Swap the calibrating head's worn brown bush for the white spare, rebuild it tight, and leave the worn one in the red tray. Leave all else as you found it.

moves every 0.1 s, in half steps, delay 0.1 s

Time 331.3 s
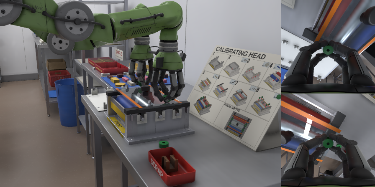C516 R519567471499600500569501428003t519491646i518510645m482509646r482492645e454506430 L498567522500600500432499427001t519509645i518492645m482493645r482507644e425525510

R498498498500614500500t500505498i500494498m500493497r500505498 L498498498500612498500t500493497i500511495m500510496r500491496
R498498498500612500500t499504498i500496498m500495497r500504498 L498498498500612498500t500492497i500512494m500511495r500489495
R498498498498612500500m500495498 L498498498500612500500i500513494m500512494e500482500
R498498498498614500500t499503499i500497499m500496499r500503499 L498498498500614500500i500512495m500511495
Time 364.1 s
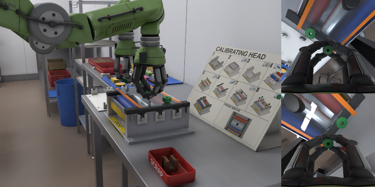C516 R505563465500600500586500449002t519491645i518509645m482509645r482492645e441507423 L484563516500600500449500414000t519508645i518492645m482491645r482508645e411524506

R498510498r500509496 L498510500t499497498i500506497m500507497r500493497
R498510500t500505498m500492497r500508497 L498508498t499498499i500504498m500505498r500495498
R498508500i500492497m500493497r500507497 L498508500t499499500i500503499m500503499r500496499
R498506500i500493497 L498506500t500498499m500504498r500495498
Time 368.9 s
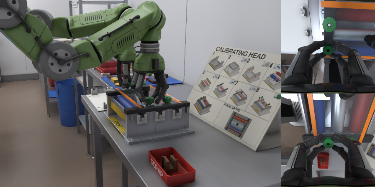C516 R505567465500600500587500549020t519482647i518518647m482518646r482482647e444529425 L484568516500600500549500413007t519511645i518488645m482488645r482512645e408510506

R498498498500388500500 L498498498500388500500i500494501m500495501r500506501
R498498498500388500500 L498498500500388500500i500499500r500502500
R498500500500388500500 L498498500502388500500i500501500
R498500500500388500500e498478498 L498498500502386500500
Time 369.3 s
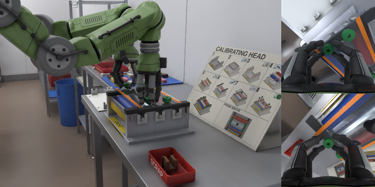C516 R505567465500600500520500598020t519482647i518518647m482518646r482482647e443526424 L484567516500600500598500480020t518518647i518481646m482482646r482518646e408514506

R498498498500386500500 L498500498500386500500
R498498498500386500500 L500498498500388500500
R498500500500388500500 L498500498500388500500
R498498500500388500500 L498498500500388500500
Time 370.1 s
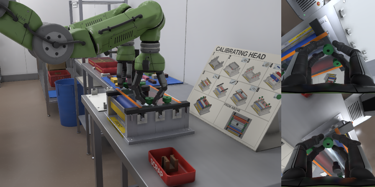C516 R505567465500600500400500504020t519482647i518518647m482518646r482482647e442519423 L484567516500600500505500600020t518518647i518482646m482482646r482518646e409521506

R498498498502388500500 L498500500500388500500
R498498498500388498500 L498500500500388500500
R498498500500388498500 L500498498500386500500
R498500498500388500500e498476498 L498498498500386500500
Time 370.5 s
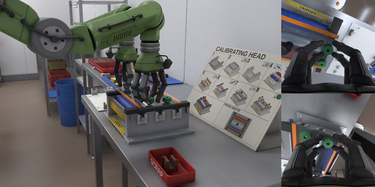C516 R505567465500600500431500427020t519482647i518518647m482518646r482482647e441516423 L484567516500600500427500569020t518518647i518482646m482482646r482518646e410524506

R498498498500388500500 L498498500500388500500
R498498498500386500500 L498498500500388500500
R498498500500386500500 L498498500502388500500
R498500500500388500500 L498498498502388500500
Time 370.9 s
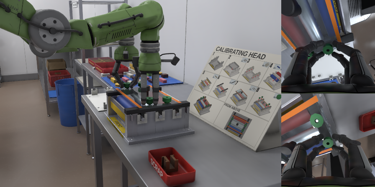C516 R505567465500600500511500401020t519482647i518518647m482518646r482482647e441511422 L484567516500600500401500489020t518518647i518482646m482482646r482518646e411527506

R498498500502388500500t500505500i500495500m500495500r500505500 L498498498500388498500t500495500i500504500m500504500r500496500
R498498498502388500500e500494500 L498500498500388498500
R498498498500414500500t500505500i500495500m500495500r500505500 L498500500500414500500t500495500m500505500r500496500e506508501
R498498498500458500500t500501500i500499500m500499500r500501500 L498498500500458500500t500496500i500504500m500505500r500496500
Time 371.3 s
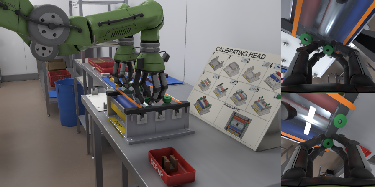C516 R505567465500600500581500441012t519486647i518514647m482514647r482486647e441508422 L484567516500600500441500419012t518513647i518485646m482485646r482515646e412530506

Rt500505499i500494498m500494498r500506498 Li500504500r500496500
Rt500502500i500498500m500498500r500502500 Lt500498499i500502499m500502499r500498499
Rt500503499i500496499m500496499r500505499 Lt500495498i500506498m500506497r500494498
Rt500505498i500491497m500493497r500508497 Lt500493497i500508496m500509496r500492496
Rt500504498i500494498m500495498r500505498 Lt500494497i500507497m500507497r500494497
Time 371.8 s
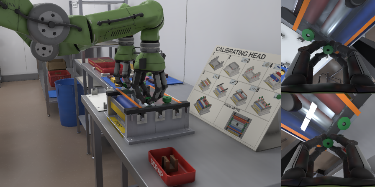C516 R505567465500600500586500450006t519489647i518512646m482510646r482489646e441507422 L484567516500600500449500414006t518510646i518489646m482490646r482511645e412531506

Ri500494497m500496498r500505497 Lt500494497i500507497m500508497r500494497
Rt500503498i500494497 L500500500m500507497r500495498
Rm500496498r500506497
Rt500504498i500492497m500495498 L498498498t500494498m500507497r500494498
R498498500t499505498i500491496m500494498r500507497 Lt500493497i500508497m500509496r500492497
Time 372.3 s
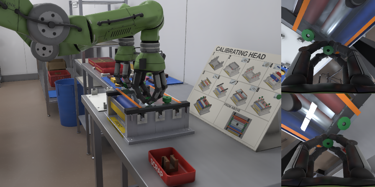C516 R505567465500600500586500449003t519491645i518510646m482508645r482492645e441507422 L484567516500600500449500414002t519509645i518491644m482492645r482508644e412531506

R498498500500508500500 L498498500500508500500t500495498i500505498m500506498r500495498
R498498500500548500500 L498498500500548500500t499494498i500506498m500507497r500494498
R498498500500590500500 L498498498500590500500t499495498m500506498r500495498
R498498500500608500500t500505498i500491496m500493497r500507497 L498498498500608500500i500507497m500506497r500493497
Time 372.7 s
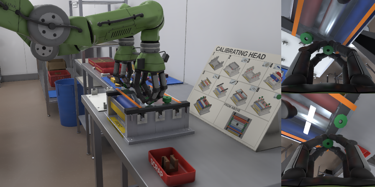C516 R505567465500600500571500429002t518491645i518509645m482508645r482492645e441508422 L484567516500600500429500429001t519508645i518490645m482493645r482508645e412530506

R498498500500612500500t500507497i500490495m500492496r500508496 L498500500500612500500t500495497i500509496m500507497
R498498498500614500500t500508497i500488495m500490496r500510496 L498500500500612500500r500492496
R498498500500614500500t500508496m500489495r500511495 L498498498500612500500
R498498500498612500500 L498498498500614500500t499494497i500510495m500509496r500491496
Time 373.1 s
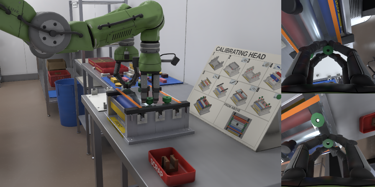C516 R505567465500600501493501400001t519492645i518509645m482507645r482493645e441512422 L484567516500600500400500507001t519508645i518491645m482493645r482508644e411528506

R498498498498612500500t500507497m500490496r500510496 L498498498500614500500t499493497i500511495m500510496r500490496e498478500
R498498498500612498500m500491496r500509496 L498498498500612500500
R498498498500612498500 L498498498500612500500r500490495
R500498498500614500500 L498498498500612500500
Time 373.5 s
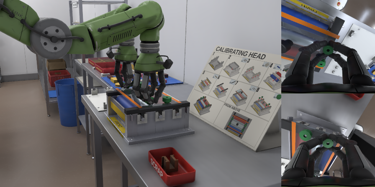C516 R505567465500600500420500440001t519492645i518508645m482507645r482493645e441516423 L484567516500600500440500580000t519507645i518491645m482493645r482508644e410524506

R500498498500614500500t499506497i500490495m500492496r500508496 L498498500500612500500t499494497
R498498498500612500500t499505498i500491496m500493497r500507497 L498498500500612500500
R498498498500612500500i500492496 L496498499500614500500
R498498498500612500500m500494497r500507497 L496498501500614500500
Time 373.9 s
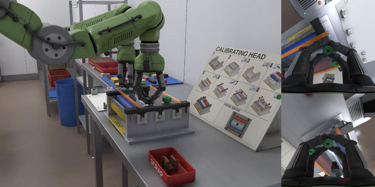C516 R505567465500600500402500521001t519491645i518508645m482507645r482492645e442520423 L484567516500600500522500598000t519507645i518491645m482493645r482508644e409521506

R498498498500614500500 L498498500500612500500
R498498498500614500500t500505498i500492497r500506498 L498498500502612500500
R498498498500612502500 L498498500502612500500e498478498
R498498498500612502500 L498498500500612500500
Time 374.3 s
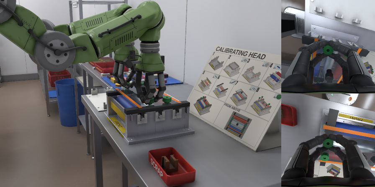C516 R505567465500600500453500588001t519492645i518509645m482508645r482492645e442523423 L484568516500600500588500547000t519507645i518491645m482493645r482508644e409518506

R498498498500614500500t499504498 L498498500500614500500
R496498499500612500500i500493497m500494498r500505498 L498498500500614498500
R496498499500612500500t499503499m500495498r500504498 L498498500500612498500
R498498498500612500500i500494497r500503498 L498498500500612500500
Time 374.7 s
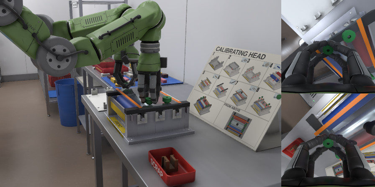C516 R505567465500600500536500593001t518491645i518509645m482508645r482493645e443526424 L484568516500600500593500464000t519507645i518491645m482493645r482508644e408514506

R498498500500612500500 L498498500500612500500
R498498500500614500500m500495498r500503499e502504502 L498498500500612500500
R496498499500614500500i500495498 L498498500500614500500
R496498499500612500500 L498498500500614500500
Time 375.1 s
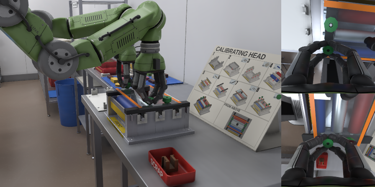C516 R505567465500600500594500533002t518491646i518509645m482508645r482492645e444529424 L484568516500600500534500406000t519507645i518491644m482494645r482508644e408510506

R498498500500604500500t500502499i500496498m500496498r500503499 L498498500500604500500t499495498i501509496m501507497r501492497
R498498500500564500500t500501499i500498499m500499499r500501499 L498498498500564500500t500498499i500503499m500502499r500497499
R498498498500514500500t500499500i500501500m500501500r500499500 L498498498500514500500t500501500i500499500m500499500r500501500
R498498500502456500500t500499500m500501500r500498500 L498498500500456498500t500501500i500499500m500499500
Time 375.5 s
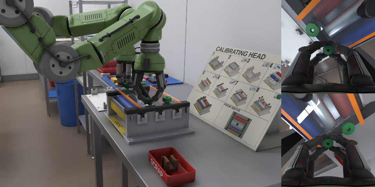C516 R505567465500600500597500475003t519491646i518510645m482509645r482492645e444530425 L484568516500600501474501403002t519508645i518490645m482493645r482509644e408507506

R498498500502410500500t500498500i500502500m500502500r500498500 L498498500500410498500t500502500i500498500m500498500r500502500
R498498498500390500500t500497500i500502500m500503500r500498500 L498498498500392500500t500502500i500497500m500498500r500503500
R498500500500388500500t500493501i500505500m500507501r500495500e496480499 L500500498500388500500t500505500i500494501m500494500r500506501
R498500500500388500500t500492501i500506500m500508501r500494501 L500500500500386500500t499506500i500492501m500492500r500507501
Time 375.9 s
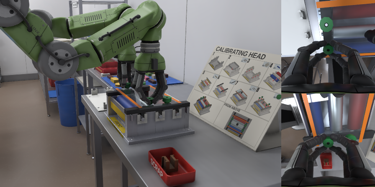C516 R505567465500600500592500540009t519488646i518513646m482511645r482489645e444529424 L484567516500600500539500408008t519512646i518488645m482489646r482511644e408510506

R498498498500388498500i500504501m500508502r500494501 L498500500500386500500i500492502m500492501r500509502e502510502
R498498498500388498500t500498500m500504501 L498498498500388500500t500503501i500497501m500496501r500504502
R496500501500388500500 L496498499500388500500t500501501r500501501
R498500500500388500500 L498498498500388500500
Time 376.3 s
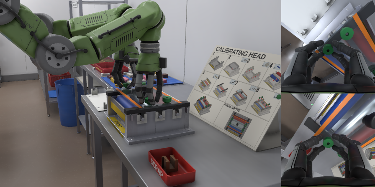C516 R505567465500600500530500595020t519481646i518518647m482518647r482483646e443525424 L484567516500600500595500470021t518518646i518481646m482482646r482519647e408513506

R500498498500386500500 L498500500502388500500
R498498498500388500500 L498500500502388500500
R498498500500388500500 L498500498500386500500
R498500500500388500500 L500498498500386500500
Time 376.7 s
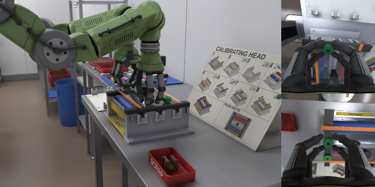C516 R505567465500600500447500585020t519482646i518518647m482518647r482483646e442522423 L484568516500600500585500553020t518518647i518482646m482482646r482518647e408517506

R498498498500388500500 L498498500500388500500
R498498498500388500500e495478497 L498498500500388500500
R498498500500388498500 L498500500500388500500
R498498500500388498500 L498500498500388500500
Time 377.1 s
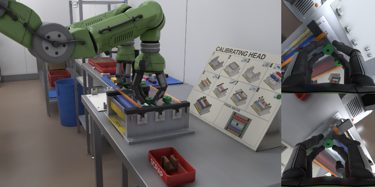C516 R505567465500600500401500515020t519482646i518518647m482518647r482483646e442518423 L484567516500600500515500599020t518518647i518482646m482482646r482518647e409520506

R498500498500388500500 L498498498500388500500
R498500498500386500500 L498498498500388500500
R498498498500388500500 L498500500500388500500
R498498500500388500500 L498500500500388500500
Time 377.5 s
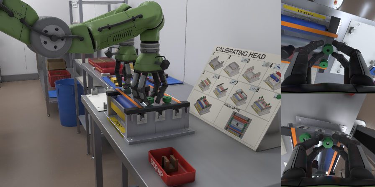C516 R505567465500600500424500435020t519482646i518518647m482518647r482483646e441515423 L484568516500600500435500576020t518518647i518482646m482482646r482518647e410524506

R498498498500388500500 L498498500500388500500
R498498498502388500500 L498498498500388500500
R498498500502388500500 L498500498500388500500
R498500498500388500500e500478500 L498500500502388500500
